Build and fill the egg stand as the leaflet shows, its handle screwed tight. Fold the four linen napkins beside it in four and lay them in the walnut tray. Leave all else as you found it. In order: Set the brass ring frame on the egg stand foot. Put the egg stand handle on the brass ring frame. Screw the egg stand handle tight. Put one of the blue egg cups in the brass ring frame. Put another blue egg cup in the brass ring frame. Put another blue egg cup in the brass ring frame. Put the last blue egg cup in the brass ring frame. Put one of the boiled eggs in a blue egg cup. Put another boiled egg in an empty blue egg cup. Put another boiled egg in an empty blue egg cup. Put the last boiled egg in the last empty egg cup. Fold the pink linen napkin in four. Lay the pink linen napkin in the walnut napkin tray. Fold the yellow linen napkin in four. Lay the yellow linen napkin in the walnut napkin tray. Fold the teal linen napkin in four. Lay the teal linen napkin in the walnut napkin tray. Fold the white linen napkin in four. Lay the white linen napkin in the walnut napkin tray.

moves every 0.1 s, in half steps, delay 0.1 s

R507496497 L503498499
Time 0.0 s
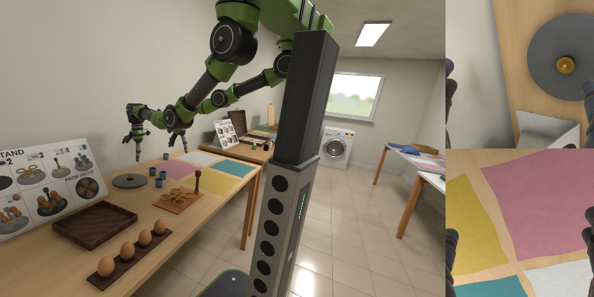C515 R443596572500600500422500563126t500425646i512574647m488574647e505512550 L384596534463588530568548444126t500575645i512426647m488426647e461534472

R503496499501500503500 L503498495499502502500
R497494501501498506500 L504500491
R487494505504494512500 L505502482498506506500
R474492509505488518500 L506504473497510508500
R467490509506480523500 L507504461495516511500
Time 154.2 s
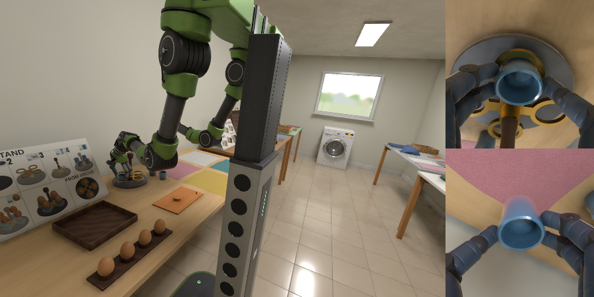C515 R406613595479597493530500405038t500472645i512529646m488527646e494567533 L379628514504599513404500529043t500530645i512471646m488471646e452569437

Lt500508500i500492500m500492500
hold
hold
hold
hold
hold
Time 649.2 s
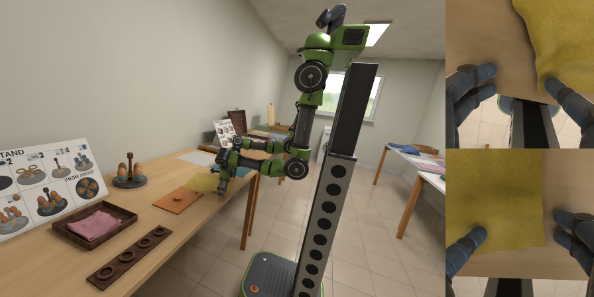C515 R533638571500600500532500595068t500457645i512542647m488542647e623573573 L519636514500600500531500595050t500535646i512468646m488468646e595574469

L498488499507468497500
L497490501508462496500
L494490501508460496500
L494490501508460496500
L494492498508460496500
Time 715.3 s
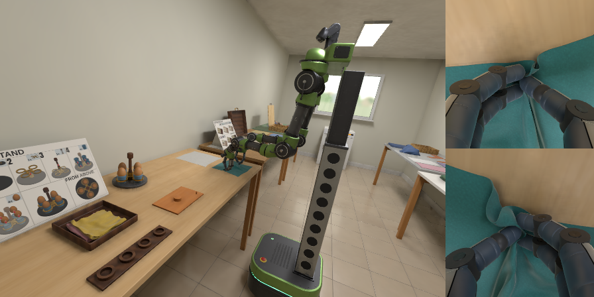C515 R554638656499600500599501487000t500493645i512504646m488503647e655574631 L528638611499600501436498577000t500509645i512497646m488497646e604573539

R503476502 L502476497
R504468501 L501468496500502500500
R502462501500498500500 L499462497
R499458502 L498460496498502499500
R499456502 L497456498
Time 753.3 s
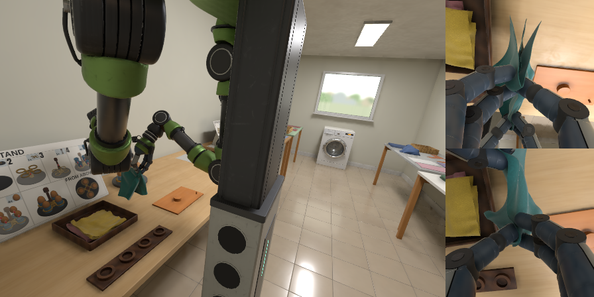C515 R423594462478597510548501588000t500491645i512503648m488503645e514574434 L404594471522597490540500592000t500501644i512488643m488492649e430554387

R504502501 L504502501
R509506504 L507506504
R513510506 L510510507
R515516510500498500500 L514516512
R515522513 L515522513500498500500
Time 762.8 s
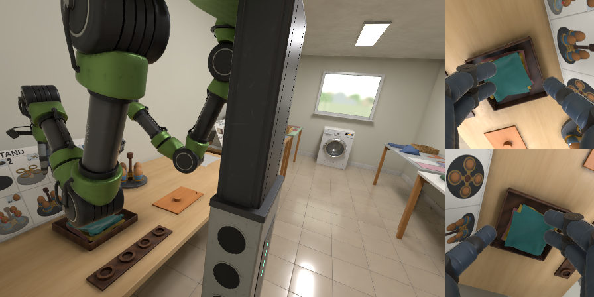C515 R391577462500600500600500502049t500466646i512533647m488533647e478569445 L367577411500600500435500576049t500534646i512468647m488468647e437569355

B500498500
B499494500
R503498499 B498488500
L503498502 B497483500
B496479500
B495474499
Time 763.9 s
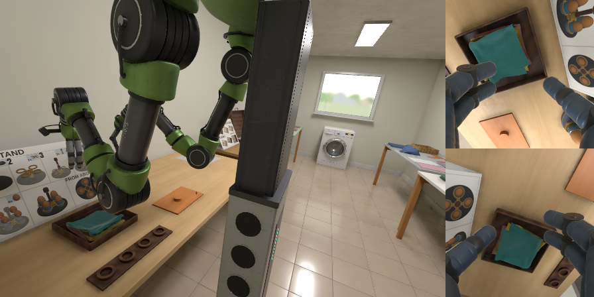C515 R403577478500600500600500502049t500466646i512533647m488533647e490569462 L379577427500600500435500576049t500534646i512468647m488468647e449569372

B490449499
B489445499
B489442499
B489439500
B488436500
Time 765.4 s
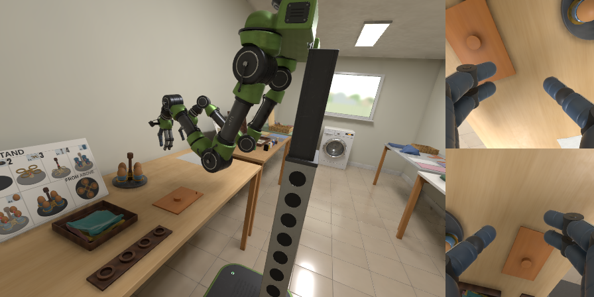C515 R463577562500600500600500501049t500466646i512533647m488533647e550569545 L439577512500600500436500577049t500534646i512468647m488468647e508569456

B485423499
B486425499
B486426499
B486427499
B486429499
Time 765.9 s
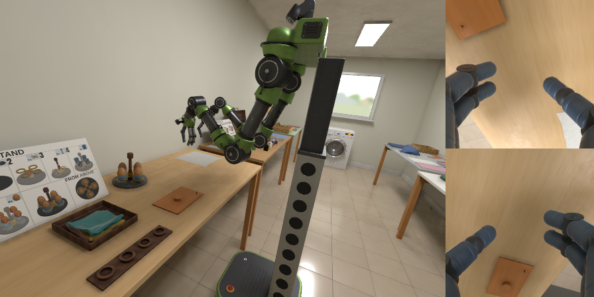C515 R487577595500600500600500501049t500466646i512533647m488533647e574569577 L463577545500600500436500577049t500534646i512468647m488468647e532569488

B487431499
B487433499
B488435499
B488438499
B489441499
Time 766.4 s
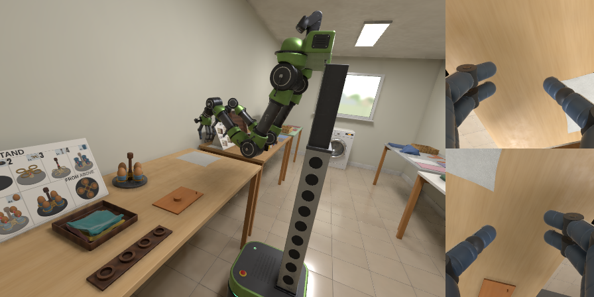C515 R509577625500600500600500501049t500466646i512533647m488533647e596569607 L485577574500600500436500577049t500534646i512468647m488468647e553569517

B489445499
B490449499
B491452500
B492456500
B492460499
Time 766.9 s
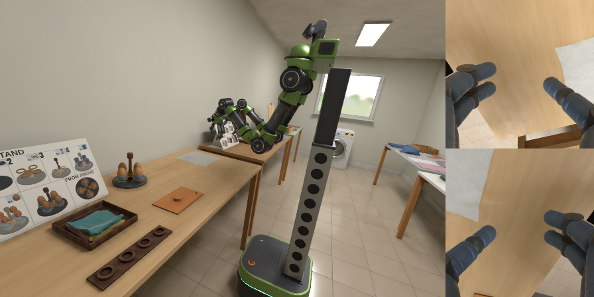C515 R526577648500600500600500500049t500466646i512533647m488533647e613569630 L502577598500600500437500577049t500534646i512468647m488468647e570569541

B493464499
B494468500
B495473500
B496478500
B497483500
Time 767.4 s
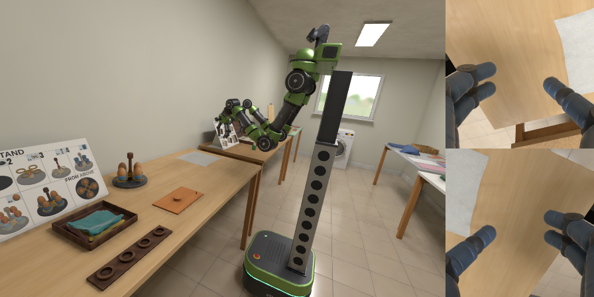C515 R537577663500600499600500500049t500466646i512533647m488533647e624569644 L513577613500600500437500577049t500534646i512468647m488468647e581569555

B498488500
B498492499
hold
hold
hold
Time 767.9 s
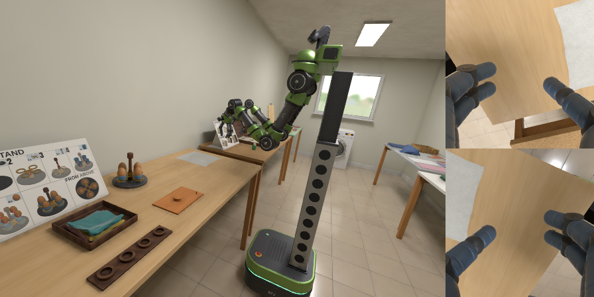C515 R541577668500600500600500500049t500466646i512533647m488533647e628569649 L516577618500600500437500577049t500534646i512468647m488468647e584569560

hold
hold
hold
hold
R499498502 L499498502
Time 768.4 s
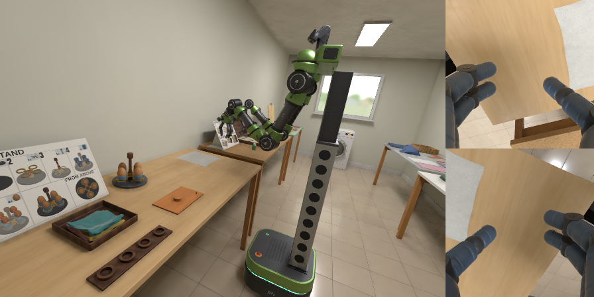C515 R541577667500600500600500500049t500466646i512533647m488533647e628569649 L516577617500600500437500578049t500534646i512468647m488468647e584569560

R493500503 L493500503
R483500508 L481500507
R472502513500502500500 L471502512
R459500518 L459502518500498500500
R448502523500504500500 L450502524
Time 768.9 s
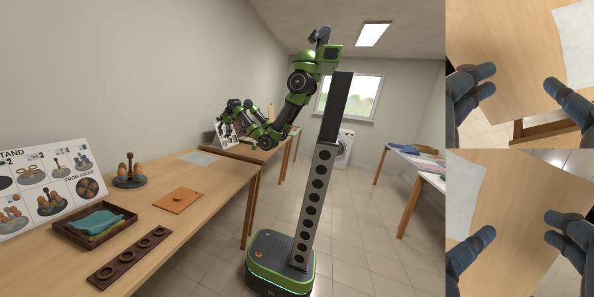C515 R538577669500600500600500500049t500466646i512533647m488533647e626568650 L514577618500600500437500577049t500534646i512468647m488468647e583568561

R442502526 L443504527
R439504526501504503500 L439504526502498501500
R438504528 L438504528
R438502528501504503500 L438502528501498503500
R438502528 L438502528499498502500
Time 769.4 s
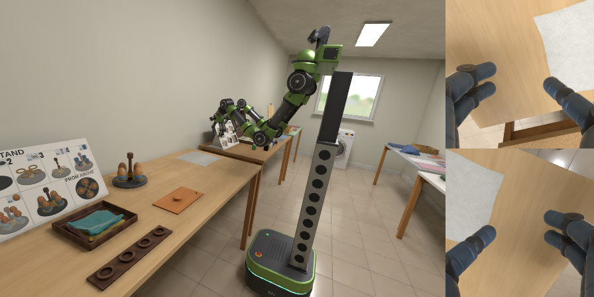C515 R526578674500600500600500498049t500466646i512533647m488533647e617564653 L501578624501600500436501577049t500534646i512468647m488468647e574564566

R438502528500504500500 L438504528
R438504528 L436504527502498501500
R438502528502504501500 L438504528502498501500
R438502528 L438502528502496501500
R438502528501504503500 L438502528
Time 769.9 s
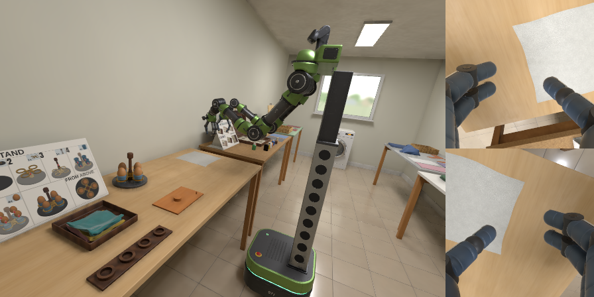C515 R512579681500600499600500495049t500466646i512533647m488533647e606558657 L488579630501600500435501576049t500534646i512468647m488468647e565558572

R438502528 L438502528
R438504528501504503500 L438504528501498503500
R436502527 L438504528
R438504528502504501500 L438504528
R439502526 L439502526502498501500
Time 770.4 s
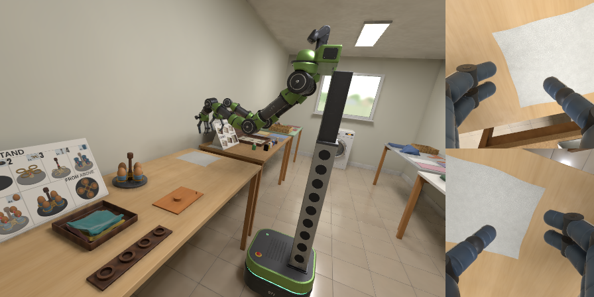C515 R499580687499600500600500493049t500466646i512533647m488533647e596549661 L474581637500600500433501574049t500534646i512468647m488468647e555549578

R443502524499504502500 L443502524
R451500523 L449502521
R461500519 L459502518501498503500
R472500513502502501500 L472500513
R483500508 L483498508
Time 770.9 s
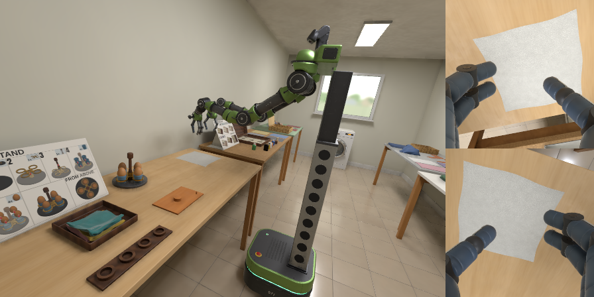C515 R486581693499600499600501491049t500466646i512533647m488533647e586538664 L462582643501600500432500574049t500534646i512468647m488468647e546538583

hold
L498498499500500500500
L503498499
R503498499
hold
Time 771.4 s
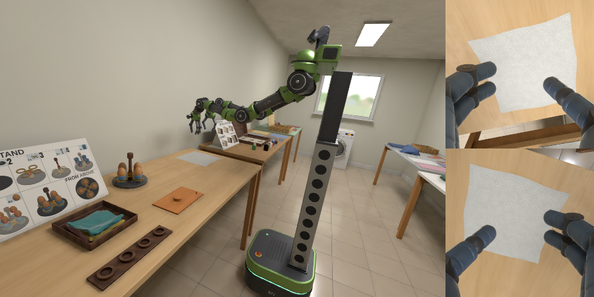C515 R484581694499600500599501490049t500466646i512533647m488533647e584535665 L459582644500600500432500573049t500534646i512468647m488468647e544535584

hold
hold
hold
hold
L504496498
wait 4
R503504499e496500502 L503506499e496500502
R503516499e496512502 L503516499e496510502
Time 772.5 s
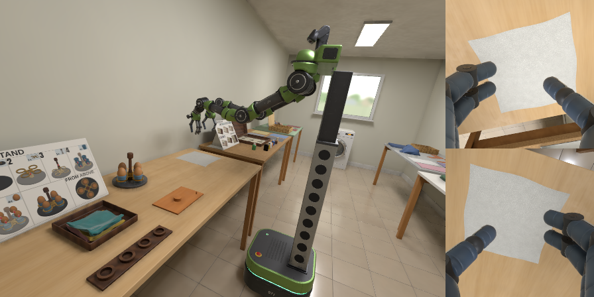C515 R484581694499600500599501490049t500466646i512533647m488533647e584535665 L459582644500600500432500573049t500534646i512468647m488468647e544535584

R503532499e496526502 L503532499e496526502
R503546499e496538502 L503546499e496538502
R503558499e496546502 L501560498e496546502
R501564498e496550502 L502564497e496550502
R504564498e496550502 L502562497e496550502
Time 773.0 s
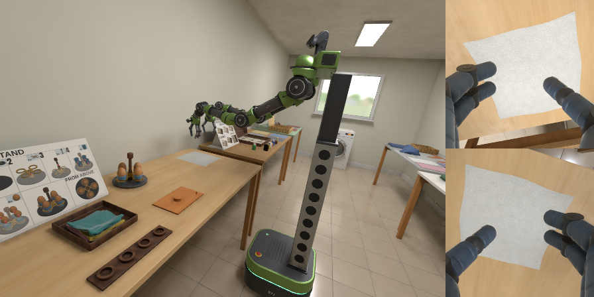C515 R484590694499600500599501490049t500466646i512533647m488533647e584542665 L459591644500600500432500573049t500534646i512468647m488468647e544542584

R504554498e496548502 L504554498e496548502
R504550498e496546502 L503550499e496546502
R503548499e496546502 L503548499e496546502
R503550499e496546502 L503550499e496546502
R503550499e496546502 L503550499e496546502
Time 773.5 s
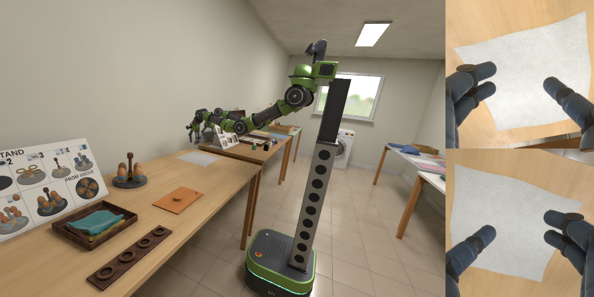C515 R484602694499600500599501490049t500466646i512533647m488533647e584554665 L459603644500600500432500573049t500534646i512468647m488468647e544554584

R503548499e496546502 L503550499e496546502
R503550499e496546502 L503550499e496546502
R503552499e496546502 L504552498e496546502
R501550498e496546502 L504548498e496546502
R501548498e496546502 L504548498e496546502
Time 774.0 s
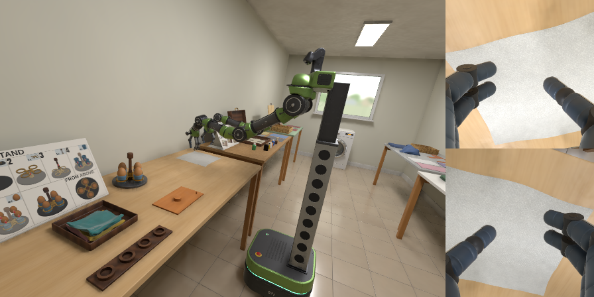C515 R484614694499600500599501490049t500466646i512533647m488533647e584565665 L459614644500600500432500573049t500534646i512468647m488468647e544565584

R502542497e496546502 L501542498e495546504
R504532498e496540502 L501532498e493538503
hold
L503504499
hold
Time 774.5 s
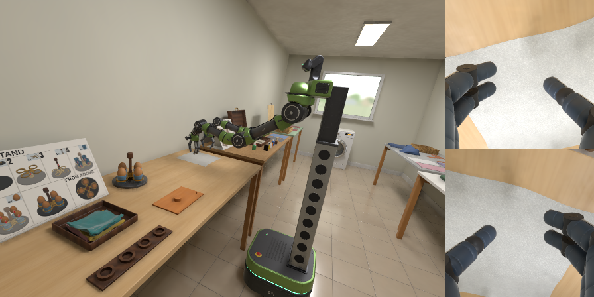C515 R484621694499600500599501490049t500466646i512533647m488533647e584575665 L459621644500600500432500573049t500534646i512468647m488468647e544575584

hold
R503500499
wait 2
R501504498 L501504498
R501510498 L501510498
R502522497 L501522498
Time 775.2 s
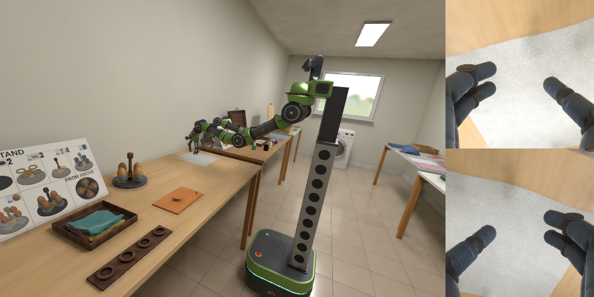C515 R484621694499600500599501490049t500466646i512533647m488533647e584575665 L459622644500600500432500573049t500534646i512468647m488468647e544575584

R501534496 L501532498500498500500
R501544496 L500542500
R501548496 L500546500
R501546496 L500546500500498500500
R501544496 L500544500
